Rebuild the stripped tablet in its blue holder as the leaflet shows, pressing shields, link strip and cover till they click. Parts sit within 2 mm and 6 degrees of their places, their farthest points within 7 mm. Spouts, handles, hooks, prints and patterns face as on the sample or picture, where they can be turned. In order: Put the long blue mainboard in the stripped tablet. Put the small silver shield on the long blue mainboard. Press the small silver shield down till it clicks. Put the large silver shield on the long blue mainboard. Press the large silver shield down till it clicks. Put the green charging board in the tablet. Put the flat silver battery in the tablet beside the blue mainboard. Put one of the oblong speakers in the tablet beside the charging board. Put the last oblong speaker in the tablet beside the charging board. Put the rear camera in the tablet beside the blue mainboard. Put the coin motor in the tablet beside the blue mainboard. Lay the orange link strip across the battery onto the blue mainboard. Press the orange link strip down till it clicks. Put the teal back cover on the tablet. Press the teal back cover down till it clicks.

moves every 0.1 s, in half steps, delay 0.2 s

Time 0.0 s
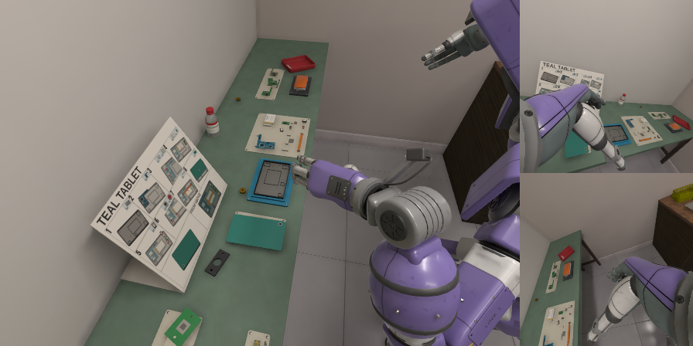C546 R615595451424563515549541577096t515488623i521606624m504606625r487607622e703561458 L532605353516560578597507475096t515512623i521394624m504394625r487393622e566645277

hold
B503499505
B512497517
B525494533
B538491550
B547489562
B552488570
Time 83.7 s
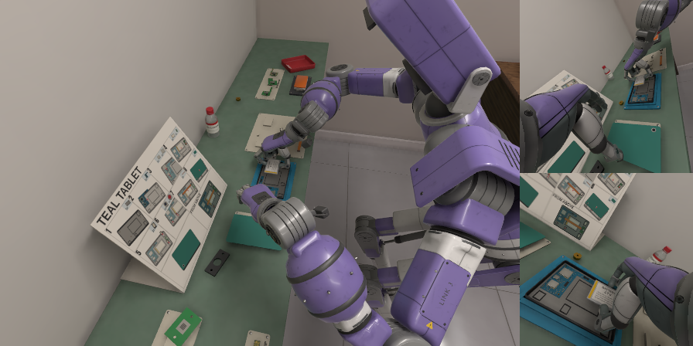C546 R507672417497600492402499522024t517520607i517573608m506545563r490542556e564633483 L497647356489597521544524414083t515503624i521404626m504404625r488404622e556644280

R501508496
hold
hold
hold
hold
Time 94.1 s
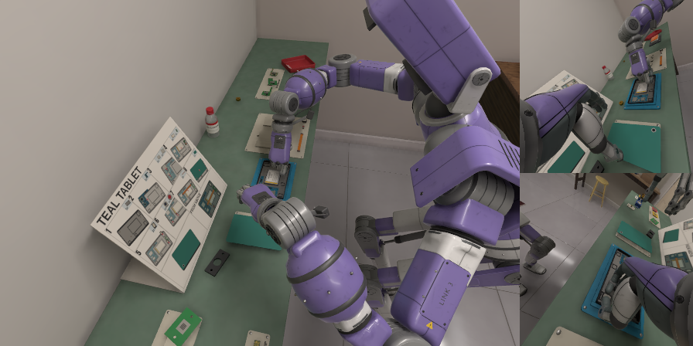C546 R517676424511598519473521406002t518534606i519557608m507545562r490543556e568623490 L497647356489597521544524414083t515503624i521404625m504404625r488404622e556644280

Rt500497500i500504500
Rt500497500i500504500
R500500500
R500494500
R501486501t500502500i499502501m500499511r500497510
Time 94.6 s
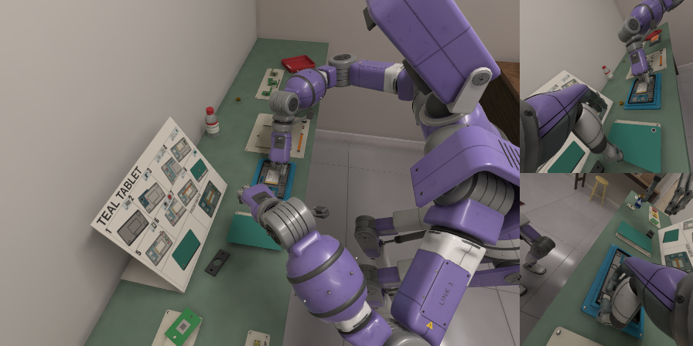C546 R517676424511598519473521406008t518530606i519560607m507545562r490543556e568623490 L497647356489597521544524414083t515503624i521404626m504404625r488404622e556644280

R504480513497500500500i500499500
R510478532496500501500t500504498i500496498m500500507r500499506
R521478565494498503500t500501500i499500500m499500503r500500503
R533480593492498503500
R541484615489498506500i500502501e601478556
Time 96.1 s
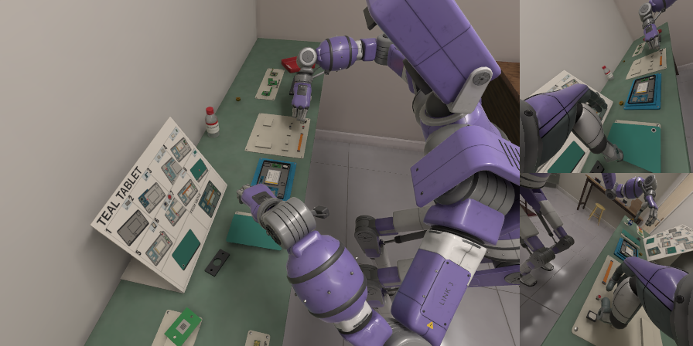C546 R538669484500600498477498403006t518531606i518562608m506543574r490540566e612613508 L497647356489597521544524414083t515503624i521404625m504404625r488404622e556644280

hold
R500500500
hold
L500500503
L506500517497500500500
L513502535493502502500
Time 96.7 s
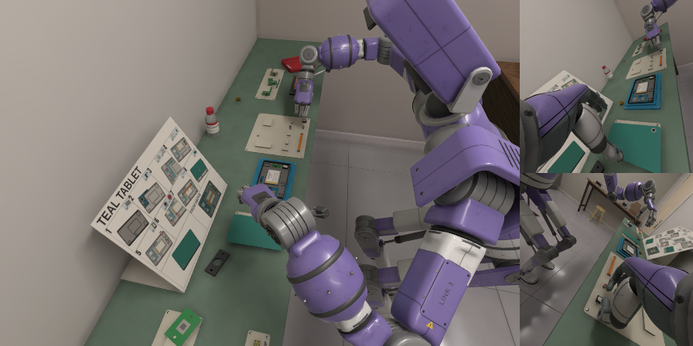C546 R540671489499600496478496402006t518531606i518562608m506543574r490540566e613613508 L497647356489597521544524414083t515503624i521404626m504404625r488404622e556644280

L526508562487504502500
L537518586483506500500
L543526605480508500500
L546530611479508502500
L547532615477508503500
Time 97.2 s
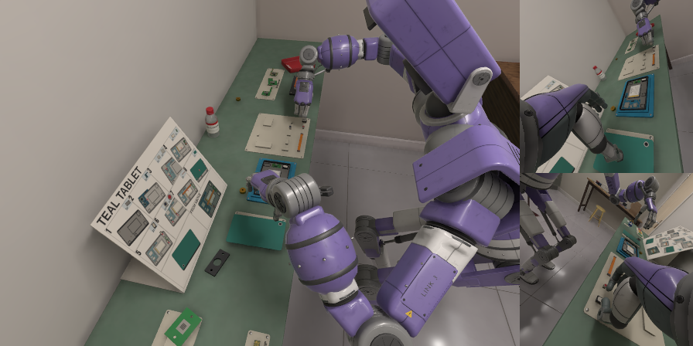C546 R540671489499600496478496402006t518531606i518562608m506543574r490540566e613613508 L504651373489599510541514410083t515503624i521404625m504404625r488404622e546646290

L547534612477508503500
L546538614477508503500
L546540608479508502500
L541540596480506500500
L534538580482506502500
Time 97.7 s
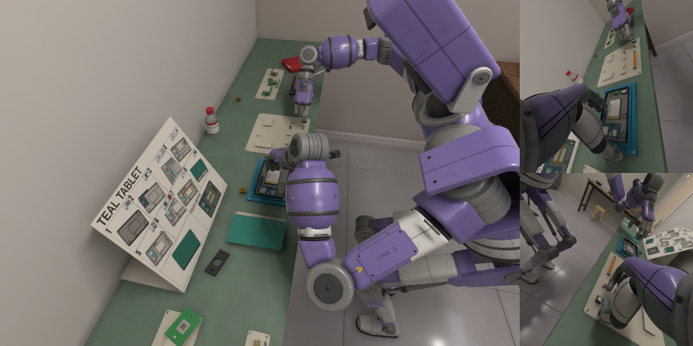C546 R540671489499600496478496402006t518531606i518562608m506543574r490540566e613613508 L514659398487599492535497406083t515503624i521404625m504404625r488404622e534650314

L521532553487504502500
L513526529493502502500
L506520511
L501518504
L500514500
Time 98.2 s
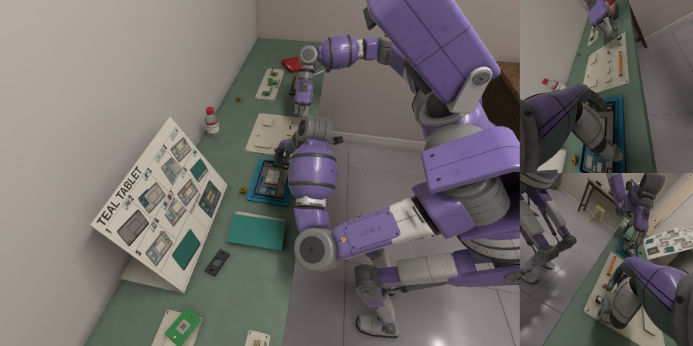C546 R540671489499600496478496402006t518531606i518562608m506543574r490540566e613613508 L520667413486597481532486406083t515503624i521404625m504404625r488404622e531651334

L500512500
hold
L501504499
L504504499
hold
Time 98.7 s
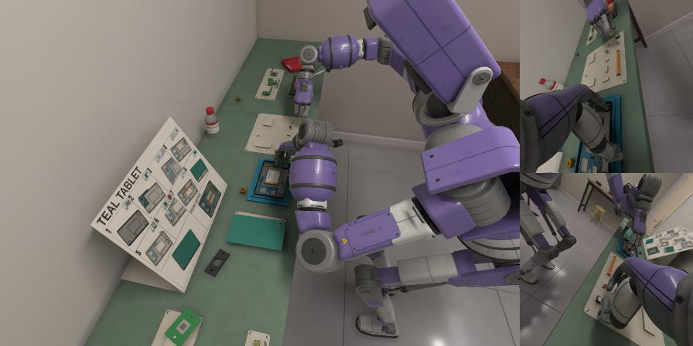C546 R540671489499600496478496402006t518531606i518562608m506543574r490540566e613613508 L520669413486597481532487406084t515503624i521404625m504404625r488404622e532652333

hold
hold
Li501502500
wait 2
R500508500t500499500i500502500 L499492499
R500516500 L499480496
R500522500 L494470489503500500500
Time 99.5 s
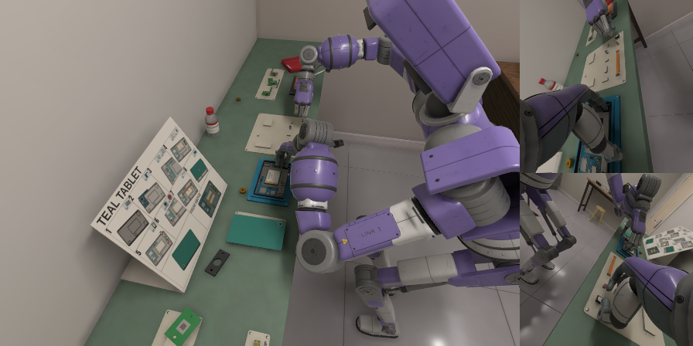C546 R540671489499600496478496402006t518531606i518563608m506543574r490540566e613613508 L521670413486597481532487406084t515503624i521403625m504404625r488404622e532653333

R500524500 L490468473507498498500
R500520500 L478466445513496498500i500499500
R500514500 L466464420517494497500
R501508499 L457462400521494498500
L453464390521492498500
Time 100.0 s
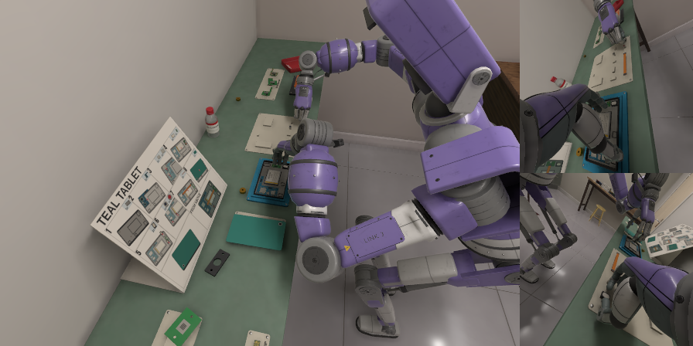C546 R540676489499600496478496402008t518530606i518564608m506543574r490540566e612614508 L518662406487598487534492406083t515503624i521404625m504404625r488404622e531651328

R500500500 L453466388521492498500
L451468386523492497500
L453470385524494498500
L453472388523492500500e566478406
L456474399520492500500
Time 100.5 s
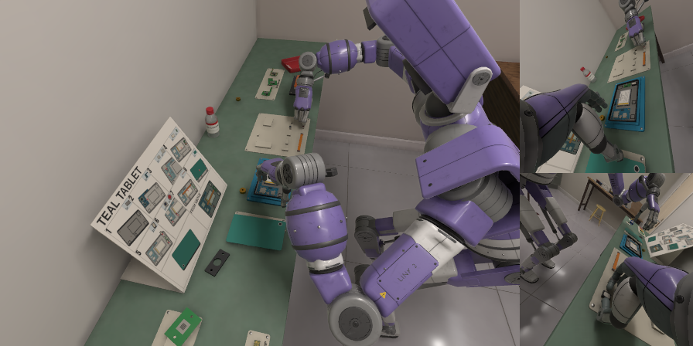C546 R540677489499600496478496402008t518530606i518564608m506543574r490540566e612614508 L506653378489599506540510409083t515503624i521404625m504404625r488404622e541648298

L463480417516494498500
L474486438511496497500
L482492461507498498500
L491496480503498500500
hold
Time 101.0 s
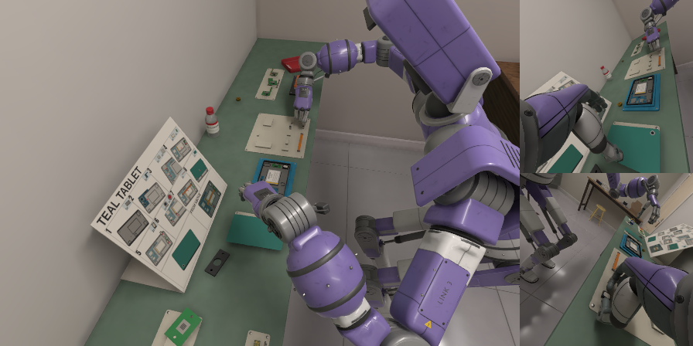C546 R540677489499600496478496402008t518530606i518564608m506543574r490540566e612614508 L497647357489597521544524413083t515503624i521404625m504404625r488404622e555643280

hold
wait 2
Rt500503500i500497500
Rt500505500i500495500
hold
Ri501495500
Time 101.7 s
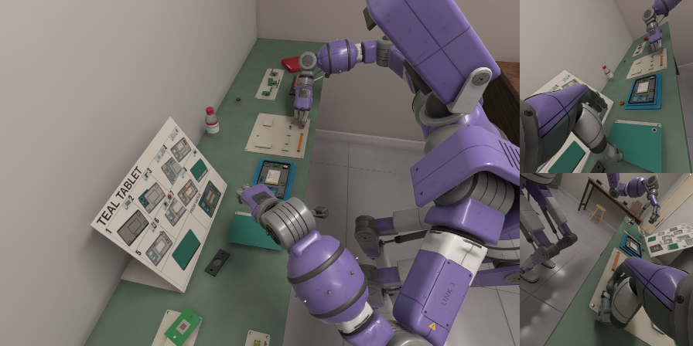C546 R540677489499600496478496402007t518531606i518564608m506543574r490540566e612614508 L497647356489597521544524414083t515503624i521404625m504404625r488404622e556643279

Ri501495500
Rt500501500i501495500
Rt500499499i500499499
Rt500502498i500498498m500500498r500500497
R500500500m501500497
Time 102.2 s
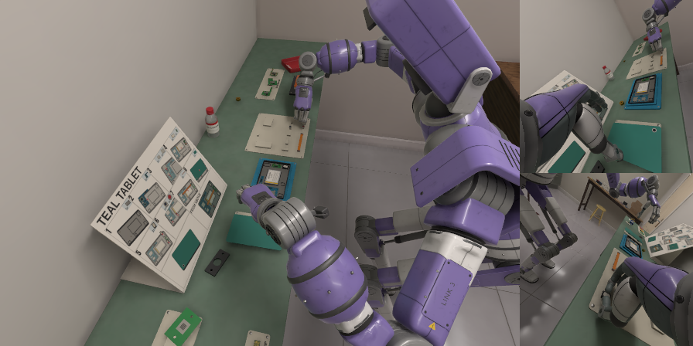C546 R540676489499600496478496402001t518534607i519558609m506543574r490540566e612614508 L497647356489597521544524414083t515503624i521404625m504404625r488404622e556643279

R500492500t500504498i500496498m501500497r500500497
R499484499t501505498m500500497r500500497
R491476486501500499500m500500497r500500497
R483474469504500499500i501495498m500500497r500500497
R461476440507500498500m500500497r500500497
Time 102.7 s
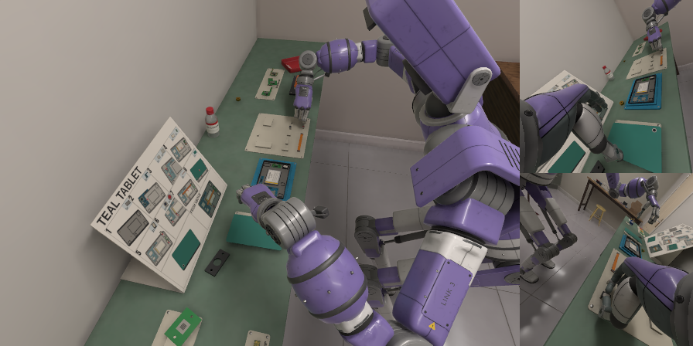C546 R540675489499600496478496402001t517534606i518558608m507543570r490540562e612614508 L497647356489597521544524414083t515503624i521404625m504404625r488404622e556643279

R445480413510500498500m500500497
R433486391511500497500m500500497r500501498e425514489
R426490381514500497500e408514480
R424496380514500497500m500501498r500501498e395516471
R423500375514500497500e389518459
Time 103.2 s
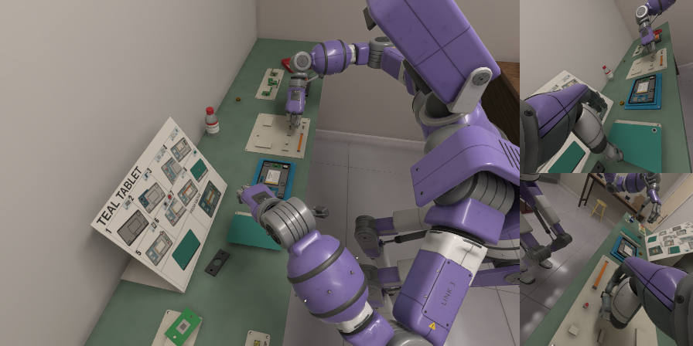C546 R529670472501600503478503402001t518534606i519557608m507543565r490541558e602616506 L497647356489597521544524414083t515503624i521404625m504404625r488404622e556643279

R424504380513502498500e386514448
R426506381513500498500m500501499r500502499e389510437
R433514391513500498500e398508432
R446516412511500500500
R464520440
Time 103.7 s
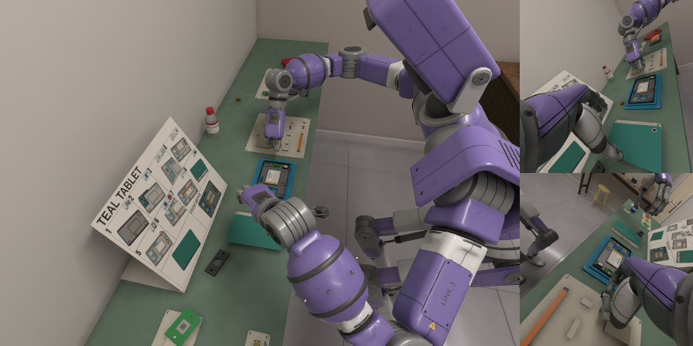C546 R510670442504599515478516404001t518534606i519557608m507545563r490542556e574620495 L497647356489597521544524414083t515503624i521404625m504404625r488404622e556643279

R480518466503500500500 L500500500
R491516486
hold
R500504500
R500500503501500501500
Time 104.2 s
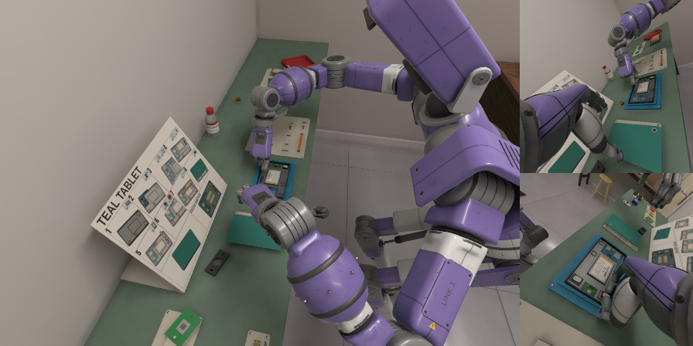C546 R502674428505598521478522405002t518534606i519557608m507545563r490543555e561622484 L497647356489597521544524414083t515503624i521404625m504404625r488404622e556643279

hold
R500500500
hold
hold
R500502500497502494500
R499504499497506489500
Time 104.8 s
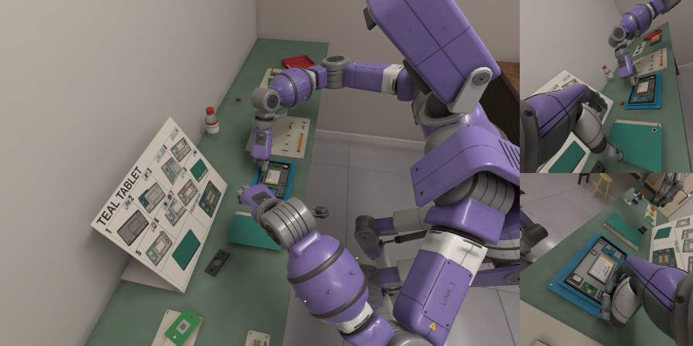C546 R502675428505597522478522405002t518534606i519557608m507545563r490543555e561622484 L497647356489597521544524414083t515503624i521404625m504404625r488404622e556643279

R499506499
R500506500
hold
R500502500
hold
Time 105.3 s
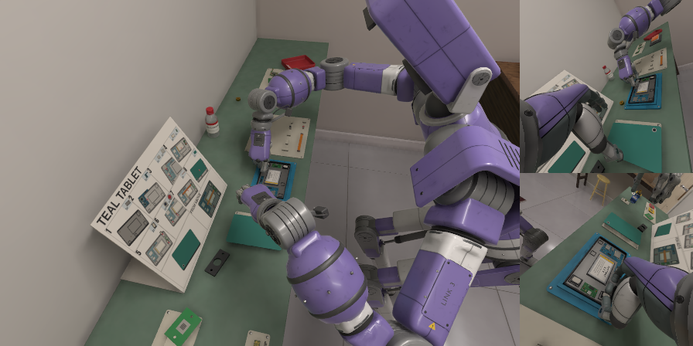C546 R502676428510597520477522405002t518534606i519557608m507545563r490543555e560622482 L497647356489597521544524414083t515503624i521404625m504404625r488404622e556643279

hold
Rt500503498i500497498
Rt500501499i500499499
Rt500499500i500501500
Ri500502500
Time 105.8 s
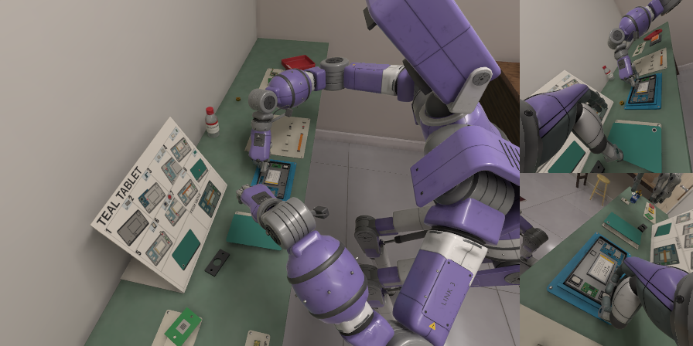C546 R502676428510597520477522405002t518534606i518557608m507545563r490543555e560623482 L497647356489597521544524414083t515503624i521404625m504404625r488404622e556643279

Rt500497500i500503500
Rt500497500i500504500
Ri499504501
Ri499504501
R500500500
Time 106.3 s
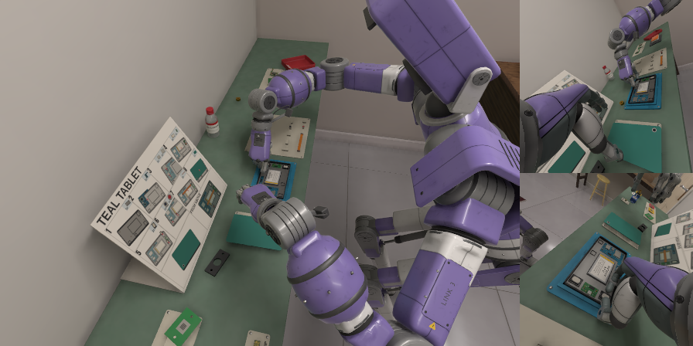C546 R502676428510597520477522405006t518531606i519559607m507545563r490543555e560623482 L497647356489597521544524414083t515503624i521404625m504404625r488404622e556643279

R500494500
R501488501i500502501
R511484503496500501500m500499502r500499502
R525484502493498504500t500501500m500499505r500499505
R547492503489498509500m500500506r500499505
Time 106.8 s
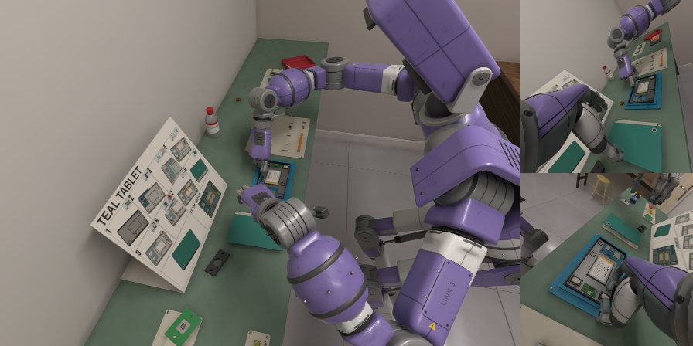C546 R502674428510598519477521405008t518530606i518563608m507545563r490543556e561622484 L497647356489597521544524414083t515503624i521404625m504404625r488404622e556643279

R561498506487496510500i500500499m500500506r500499505
R552506506487496507500m500500506r500499505e553504540
R530510504493498504500m500499505r500499504
R513514501496500501500r500499503
R506512500
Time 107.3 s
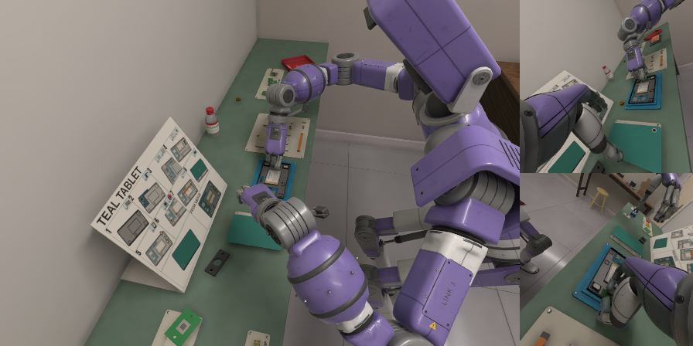C546 R513674429502599511478511403007t518531606i518563607m507544573r490541564e572623493 L497647356489597521544524414083t515503624i521404625m504404625r488404622e556643279

hold
R500504500
R503504500
R504502499
R504500499
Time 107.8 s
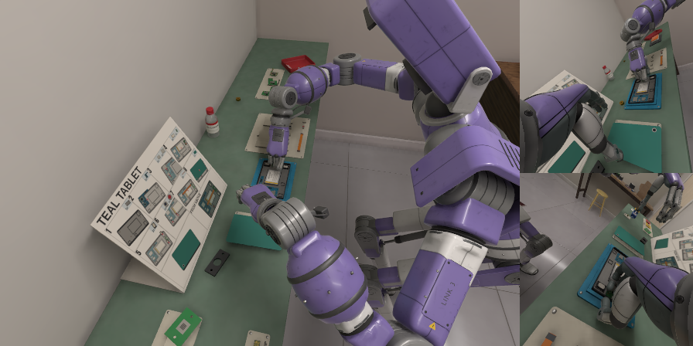C546 R514675429502599510478510403007t518531606i518563607m507543574r490540566e573624493 L497647356489597521544524414083t515503624i521404625m504404625r488404622e556643279

R504500499
hold
R503500500i500499501
R500494500
R500488500
R500480500
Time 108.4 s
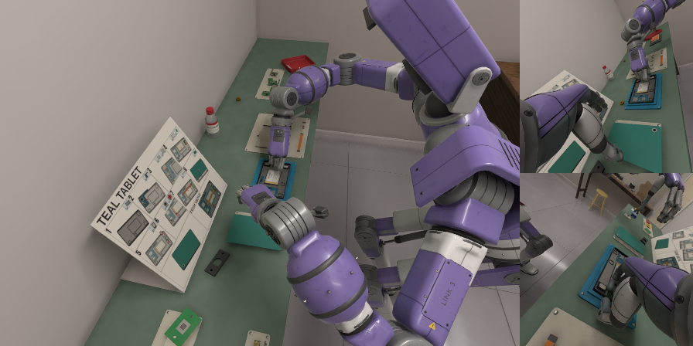C546 R515675428502599510478510403007t518531606i518563608m507543574r490540566e573624493 L497647356489597521544524414083t515503624i521404625m504404625r488404622e556643279

R500476500
R500482500
hold
hold
hold
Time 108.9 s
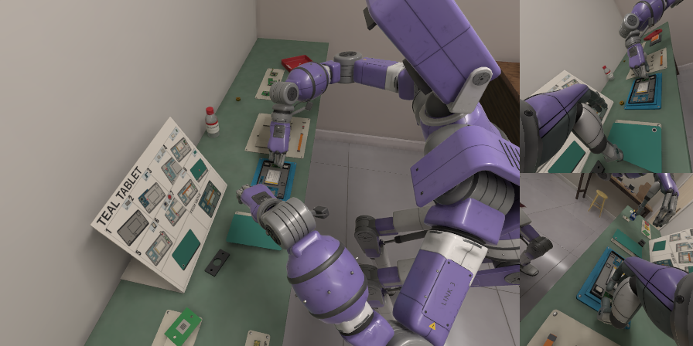C546 R515671428502599510478510403006t518531606i518562608m507543574r490540566e573622494 L497647356489597521544524414083t515503624i521404625m504404625r488404622e556643279

R502492516499500501500
R506486534497500500500
R512486565494500500500
R518488590493498502500
R523494611492498503500
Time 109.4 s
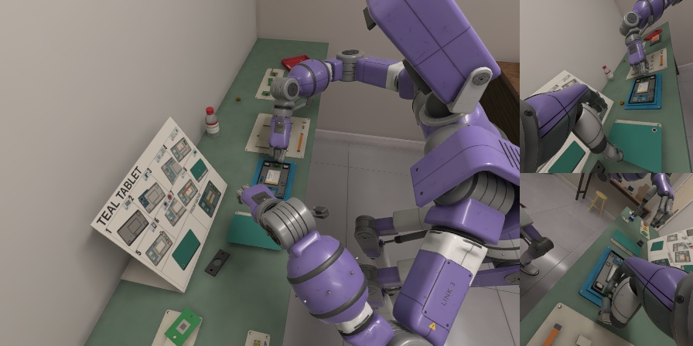C546 R516669433502600509478509403006t518531606i518562608m507543574r490540566e575622495 L497647356489597521544524414083t515503624i521404625m504404625r488404622e556643279

R526498620490500502500e573484534
R525502621490500502500e566484527
R523504620490500502500e554488519
R523508609492498500500e541492512
R520508589493498502500
